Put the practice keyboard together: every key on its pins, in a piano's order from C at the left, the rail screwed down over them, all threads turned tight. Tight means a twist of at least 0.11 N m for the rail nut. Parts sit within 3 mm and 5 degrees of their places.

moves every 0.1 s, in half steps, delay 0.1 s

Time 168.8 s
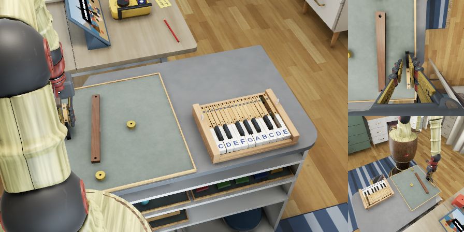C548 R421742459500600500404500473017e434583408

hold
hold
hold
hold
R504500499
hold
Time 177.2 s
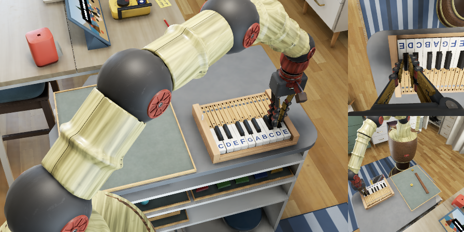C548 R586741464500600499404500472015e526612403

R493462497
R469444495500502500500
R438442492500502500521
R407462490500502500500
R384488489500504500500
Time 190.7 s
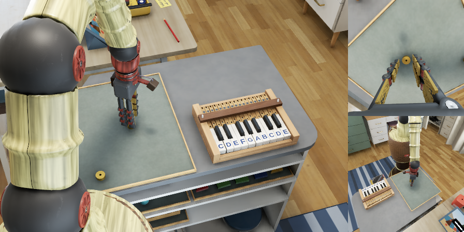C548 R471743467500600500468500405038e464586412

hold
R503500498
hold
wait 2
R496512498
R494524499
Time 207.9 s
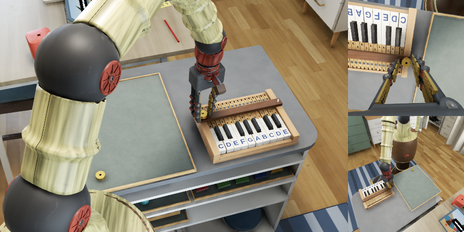C548 R527735465500600500422500437037e496587405

R499500498500380500500
R499500498502380499500
R497500500502380499500
R498500497500380500486
R499500498501380502500
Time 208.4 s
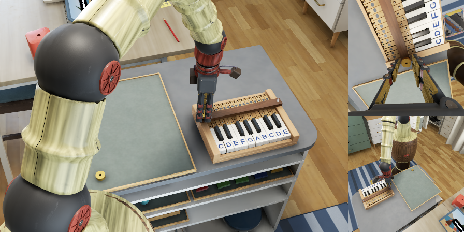C548 R527735465500600500523500403036e496587406

R499500498501388502500
R499500498502430499500
R496500498502484499500
R496500498500546500500
R499500498500594500500
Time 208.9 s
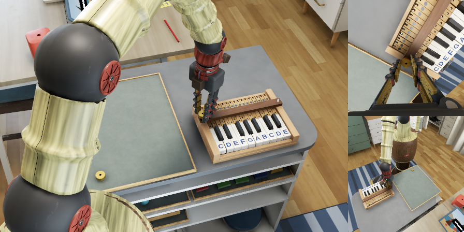C548 R527735465500600500566500425027e496587405

R499500498500616500500
R499500498500620500494
R499500498498622501500
R497500500498620501500
R497500500497620500500
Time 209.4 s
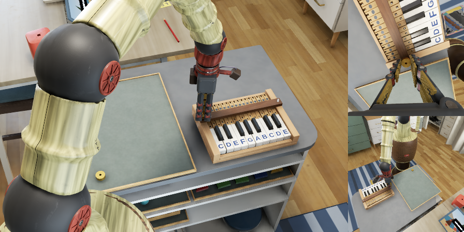C548 R527735465500600500463500407027e496587405

R497500500499620498500
R497500500500620500500
R497500500500620500500
R497500500500620500500
R497500500500620500500
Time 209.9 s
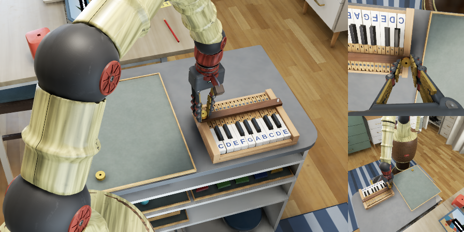C548 R527735465500600499400500493026e496587406

R497500500500620500500
R498500501500620500500
R498500501500620500500
R498500501502622499500
R498500501500622497500
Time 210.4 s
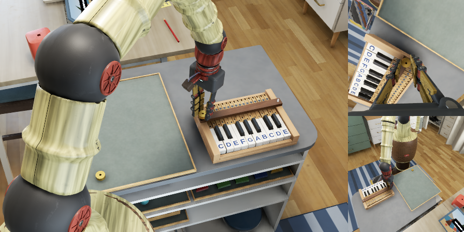C548 R527736465500600500441500580026e496587406

R498498501499620498500
R500498500500620500500
R500498500500620500500
R500498500500620500500
R500498500499620498500
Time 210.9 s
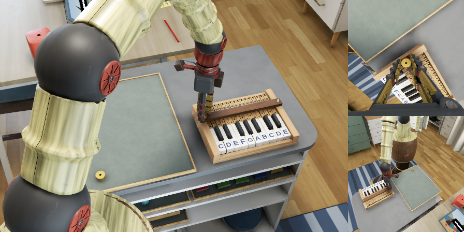C548 R527736465500600500547500588026e496587405

R500498500499620498500
R499498498499620498510
R499498498500620500500
R499498498500612500500
R499498498499570498500
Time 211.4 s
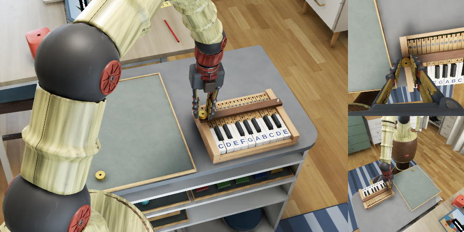C548 R527736465499600500600501497027e496587405

R499500498499526498500
hold
hold
hold
hold
hold
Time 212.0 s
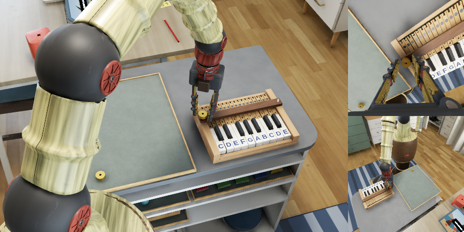C548 R527735465500600500597500476037e496587406

R496500498502450499500
R497500500503400500500
R499500498501380502500
R500500497500380500500
R499500498502380499500
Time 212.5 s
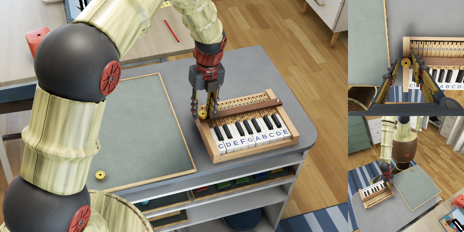C548 R527735465500600500578500563037e496587405

R498500497502380499500
R499500498500380500500
R499500498500380500500
R499500498501380502500
R499500498501380502500
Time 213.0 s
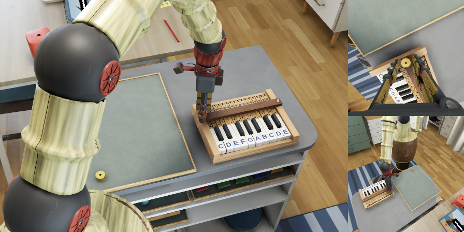C548 R527735465500600500477500597037e496586405

R499500498500380500500
R499502498502380499500
R499502498502380499500
R499500498500380500500
R499498498500380500500
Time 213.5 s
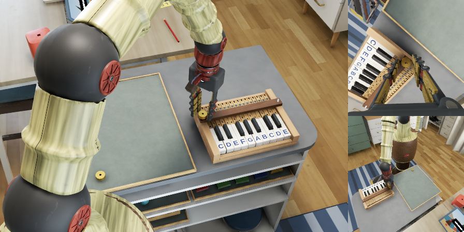C548 R527735465500600500402500522037e496587405

R499500498501380502500
R499502498501380502500
R497500500502380499500
R497500500502380499500
R496500498502380499500
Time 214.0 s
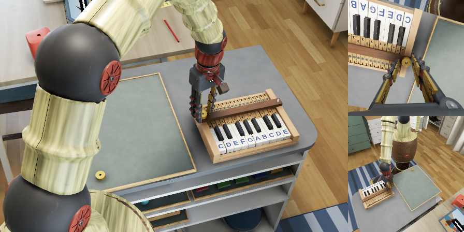C548 R527735465500600500438500422037e496587405

R499500498500380500500
R499500498500380500500
R499500498501380502500
R498502497501380502486
R499500498503380500500
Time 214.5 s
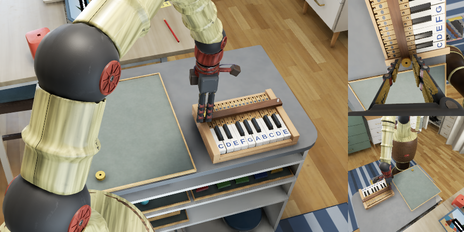C548 R527735465500600500533500406037e496587405

R499500498502388499500
R498500497502430499500
R496500498500484500500
R499500498500546500500
R500500500500594500500
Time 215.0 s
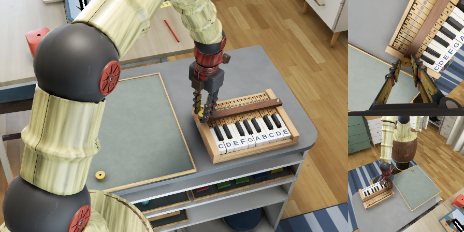C548 R527735465500600500559500419027e496587405

R500500500500616500500
R499500498500620500500
R499500498499620498494
R499500498499620498500
R499500498500620500500
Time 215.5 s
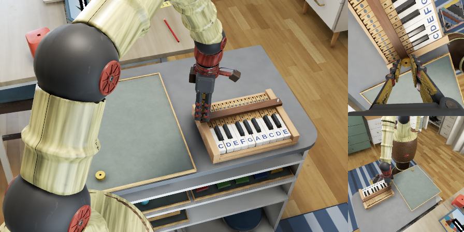C548 R527735465501600500463500407027e495587405

R499500498500622500500
R499500498498622501500
R499500498498620501500
R499500498500620500500
R499500498500620500500
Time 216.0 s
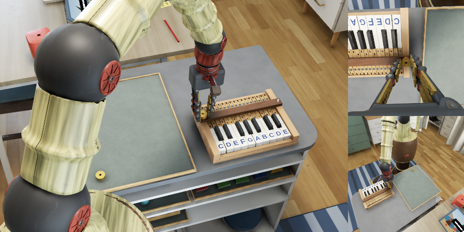C548 R527735465500600500400500493026e496587405

R499500498500620500500
R499500498500620500500
R499500498499620498500
R497500500497620500500
R497500500500620500500
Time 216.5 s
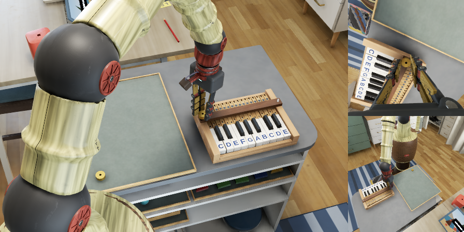C548 R527735465500600500450500587026e496587406

R499500498500620500500
R499500498500620500500
R497500500499620498500
R497500500499620498500
R497500500500620500500
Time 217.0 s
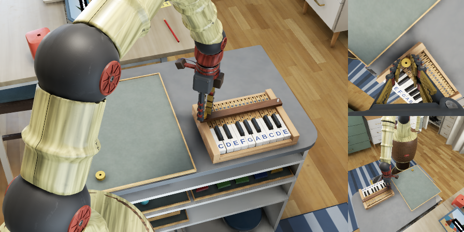C548 R527736465500600500556500583026e496587406

R500500500500620500500
R500500500500620500510
R500500500499620498500
R500498500499612498500
R499500498500570500500
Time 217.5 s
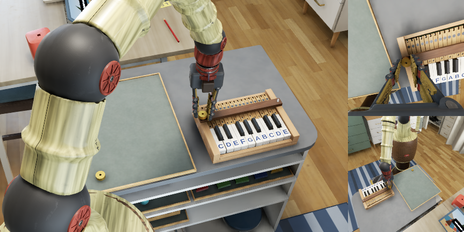C548 R527735465500600500598500481035e496587406

R497502495500526500500
hold
hold
hold
hold
R499500498500450500500
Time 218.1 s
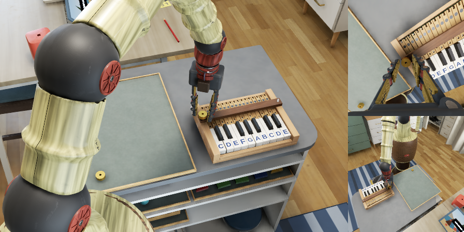C548 R527735465500600500597500476037e496586406

R499500498500400500500
R497500500501380502500
R499500498501380502500
R499500498503380500500
R498500497502380499500
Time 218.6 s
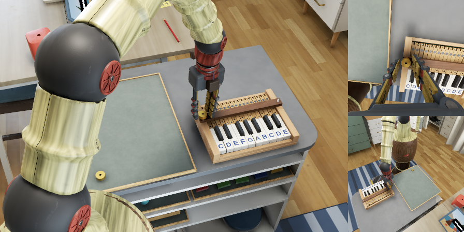C548 R527735465500600500570500571037e496586405

R498500497500380500500
R499500498500380500500
R500500500501380502500
R499500498501380502500
R499500498502380499500
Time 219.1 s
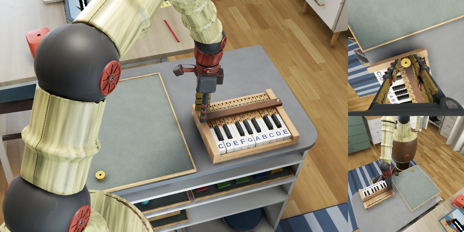C548 R527735465500600500466500594037e496587405

R498502497502380499500
R499500498500380500500
R499500498500380500500
R499500498501380502500
R499502498501380502500
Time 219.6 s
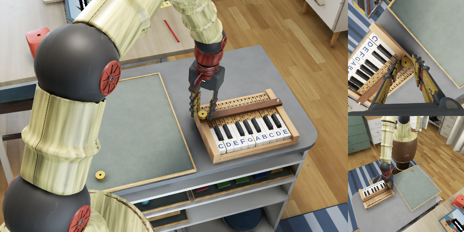C548 R527735465500600500402500522037e496587405

R500500500502380499500
R499500498502380499500
R496500498502378499500
R496500498500380500484
R499500498500380500500
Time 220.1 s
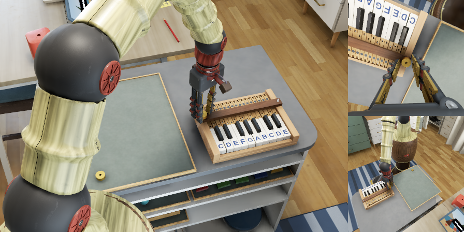C548 R527735465500600500438500421037e496587405

R500500500501388502500
R499500498501430502500
R498500497502482499500
R498500497502546499500
R497500500500596500500
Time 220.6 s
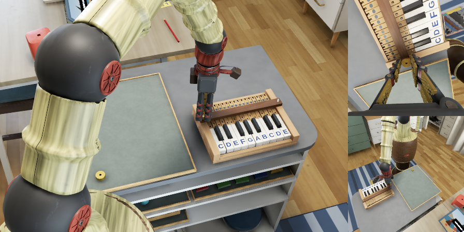C548 R527735465500600500492500400027e496586405

R497500500500616500500
R497500500500620500492
R497500500500622500500
R498500501498620501500
R500500500498620501500
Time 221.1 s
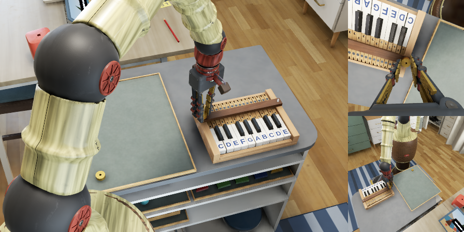C548 R527735465500600500408500460027e496587405

R500500500500620500500
R500500500502620499500
R500500500500622500500
R500500500499622498500
R500500500499620498500
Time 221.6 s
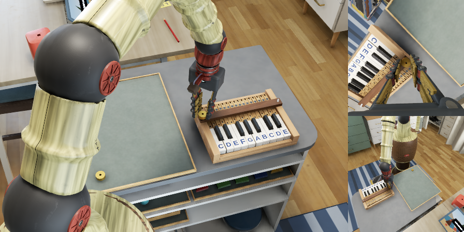C548 R527735465499600500424500566026e496587406

R500500500500620497500
R500500500500620497500
R499500498500620500500
R499500498500614500500
R500500500500574500500
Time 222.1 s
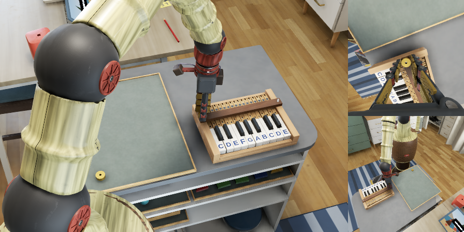C548 R527735465500600500525500597027e496587405

hold
R499500498
hold
R499500498502506499500
R499500498502530499500
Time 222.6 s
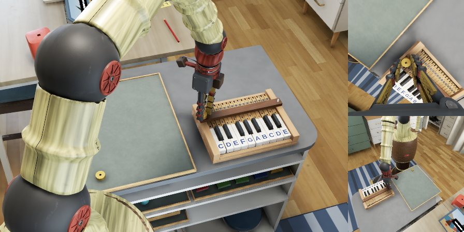C548 R527735465500600500546500589026e496587405

R499500498499552498500
R502500499499540498500
R499500498
hold
hold
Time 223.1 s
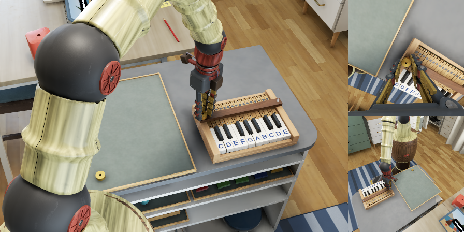C548 R527735465500600500566500575026e496587406

R500500500500502500512
Re503494508
R500500500502500499500
hold
R499500498
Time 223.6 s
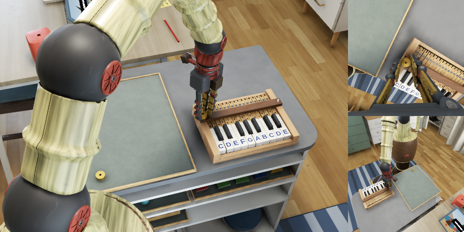C548 R527735465500600500567500575036e496586406

hold
hold
hold
R496490498
R496474498500498500500
R485460489500488500500
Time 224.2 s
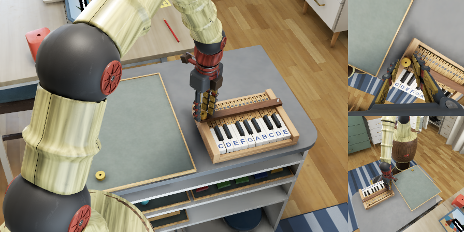C548 R527733465500600500566500575038e495584405

R465454476500470500500
R441464459500448500500
R420482446500430500500
R405498440498418501500
R401502438498414501500
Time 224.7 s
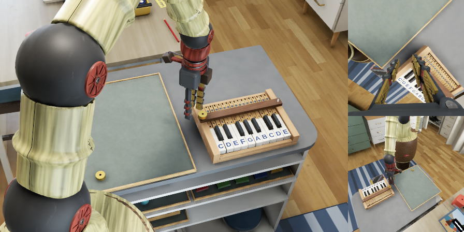C548 R513725456501600500528499596038e485572397

R403502436498412501500
R402502435500412503500
R402502435500412503500
R402502435498412501500
R403502436500412500500
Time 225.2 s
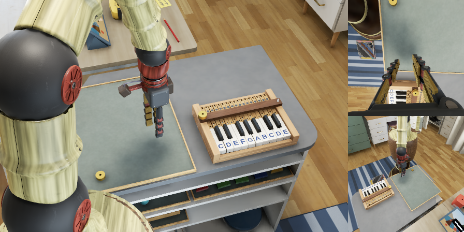C548 R484726438501600500442500581038e471565390

R403502436500412503500
R404502438500412503500
R407502439498414501500
R417510446498424501500
R434526456500440503500
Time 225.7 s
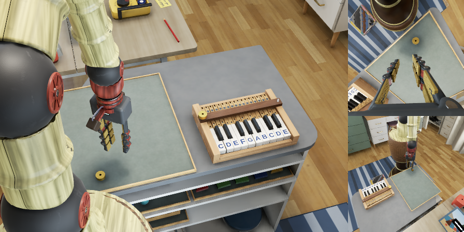C548 R460726423501600500402501522038e456561384

R459548473500460503500e476522532
R482566486498480501500
R497568495
R500556497
R500534497
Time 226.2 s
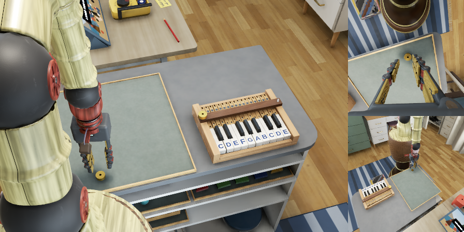C548 R452741418501600499400501497038e453571395

R500514497
R500504497501500502500
hold
hold
hold
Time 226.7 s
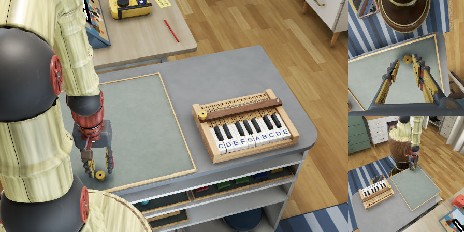C548 R452743418500600500400500497038e453573396

hold
R503500498
R506502498
hold
R503502498
hold
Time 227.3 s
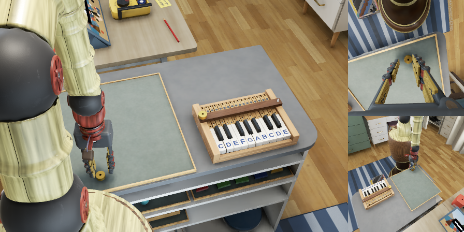C548 R453743418500600500400500497038e453573396

hold
R495512496
R488522496
R490528497
R497528500
R502520499
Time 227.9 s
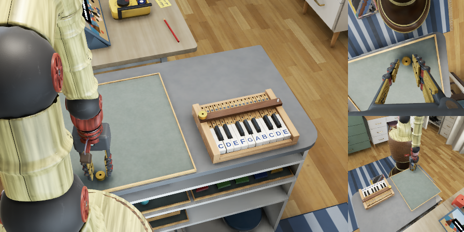C548 R451748418500600500400500497038e452577400

R503510498500500500462
hold
R502502499
hold
hold
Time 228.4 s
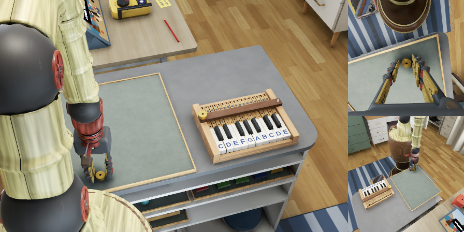C548 R451749418500600500400500497027e452578400

hold
hold
hold
R502498499
R500482497
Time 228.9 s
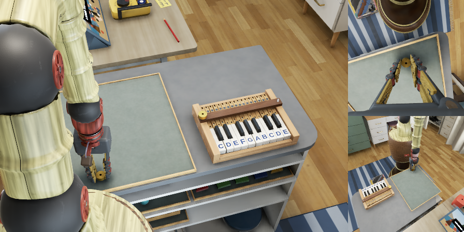C548 R451749418500600500400500497026e452578400

R502460499
R506426501501498502500
R515404504501494502500
R548414520500480500500
R583442537497464500500
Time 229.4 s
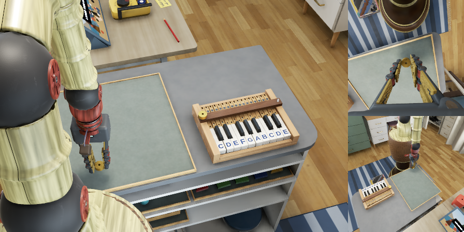C548 R453732419500600501400500493026e455562387

R608472551497452500500
R618494558500448500500
R621502556502446499500
R620502555502446496500
R620502555502446496500
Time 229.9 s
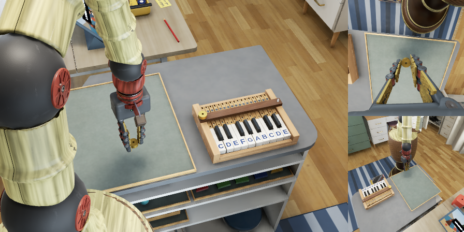C548 R482726433499600500414499450026e473564390

R620502555500444497500
R621502556502444499500
R621502556502446499500
R620502555502446499500
R621502556502446496500
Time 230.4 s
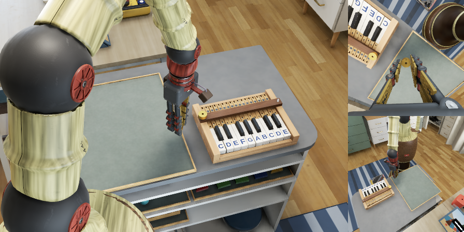C548 R515726448499600499449499414026e491572396

R619502557502446496500
R618502556502446499500
R618502556502446499500
R618502556503446498500
R618502556503444498500
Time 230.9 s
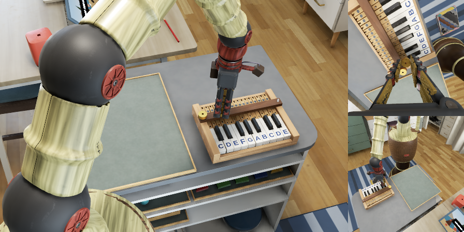C548 R547726463499600499497499400026e507586402

R618502556503444498500
R618502556503446498500
R616502552503448498500
R605506548503452498500
R588512541503458498500
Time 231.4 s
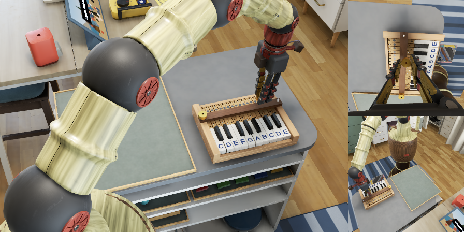C548 R579726478499600499545500411026e522608408

R557524525503472498500
R525532511503486498500
R506524501500496497500
R499508498
hold
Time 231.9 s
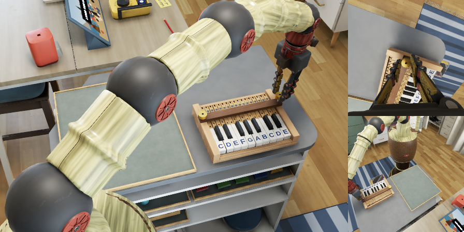C548 R590731483500600500560500420026e526621410

hold
hold
hold
R496500498
R493498497
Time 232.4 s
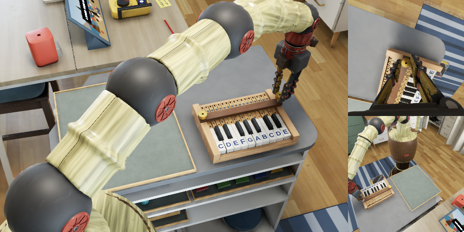C548 R590732483500600500560500420026e526621410

hold
hold
hold
hold
R498504494
R498508494
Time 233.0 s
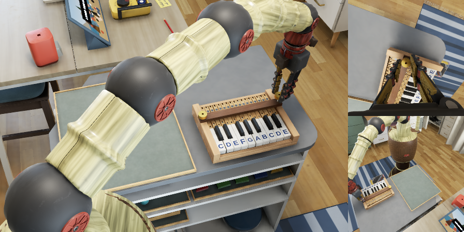C548 R589732483500600500560500420026e526621410

R498510494
R499510496
R498512497
R497512495
hold
